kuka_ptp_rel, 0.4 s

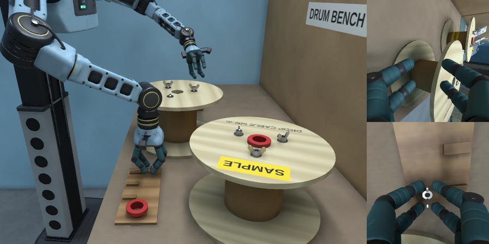R joints 32 60 -67 89 -119 62 30, 401 -347 830, 0 0 -100, -100 -2 0, 9, tips 19 -12 131, 19 13 131, -19 12 131, -19 -13 131. L joints 64 60 -95 92 -36 28 -92, 521 151 1005, 32 -78 -54, 10 -54 84, 38, tips 19 27 131, 19 -27 131, -19 -27 131, -19 27 131. Torso joints 851. Base. Camera 571 -1084 1299, -9 91 -40, 100 10 0

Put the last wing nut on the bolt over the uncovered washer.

R: GRIP(0.0)
R: SET_thumb({thumb_x 0.0, thumb_y 6.2, thumb_z 0.1})
R: SET_index({index_x 0.0, index_y -5.7, index_z 0.0})
R: SET_middle({middle_x 0.0, middle_y -5.7, middle_z 0.0})
R: SET_ring({ring_x 0.0, ring_y 5.7, ring_z 0.0})
L: GRIP(38.3)
